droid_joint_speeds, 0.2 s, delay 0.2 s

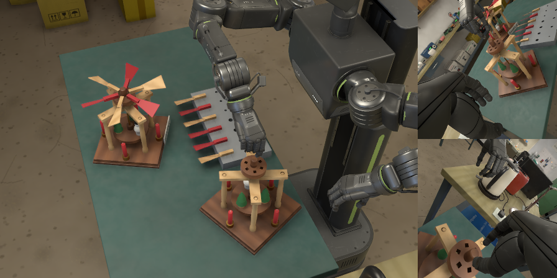R joints 106 0 -86 87 111 -58 -9, 379 207 265, -1 1 -100, -10 99 1, 13, tips 14 21 105, 12 56 106, 5 37 55, -9 35 49, -19 34 45. L joints 72 137 -60 128 136 -67 -44, 236 423 262, 0 0 -100, -82 58 0, 36, tips 12 -15 104, 18 -63 105, 3 -64 105, -10 -64 102, -23 -66 92. Torso joints 663. Base. Camera 739 935 1233, -21 -62 -75, -94 33 -1

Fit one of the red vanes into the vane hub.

[-0.11, 0.68, -0.17, 0.74, -0.15, 0.19, 0.05, 0.84, 0.000, 0.000, 0.000, 0.000, 0.000, 0.000, 0.000, 0.000, 0.000, 0.000, 0.000, 0.000, 0.001, -0.003, 0.006, 0.01, 0.00, -0.01, -0.02, 0.01, -0.01, -0.02, 0.55, 0.000, 0.000, 0.000, 0.000, 0.000, 0.000, 0.000, 0.000, 0.000, 0.000, 0.000, 0.000, 0.000, 0.000, 0.000, -0.002, 0.000, 0.000, 0.00]
